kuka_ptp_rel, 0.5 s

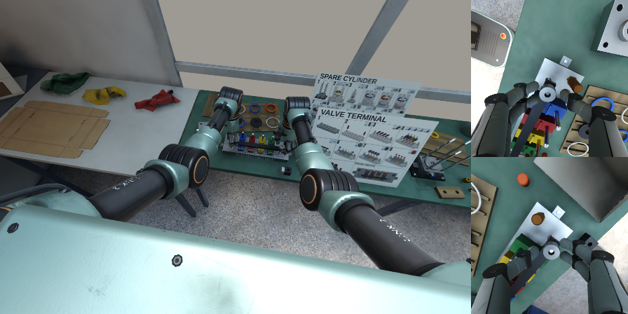R joints 42 -13 43 -9 -85 148, 614 -112 90, 0 0 -100, -76 -65 0, 32, tips 0 -25 145, 12 24 147, -12 24 147. L joints 43 -13 41 -9 -85 -148, 615 111 91, -1 0 -100, 93 38 0, 32, tips 0 25 145, 12 -24 147, -12 -24 146. Torso joints 893. Base. Camera 122 11 788, 50 8 -86, 17 -99 0

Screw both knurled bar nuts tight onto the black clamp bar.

R: PTP_REL {A1 -0.50, A2 -0.08, A3 0.87, A4 -0.03, A5 -0.62, A6 -60.90}
R: GRIP(31.8)
L: PTP_REL {A1 -1.30, A2 -0.06, A3 2.35, A4 -0.41, A5 -0.81, A6 60.73}
L: GRIP(31.7)
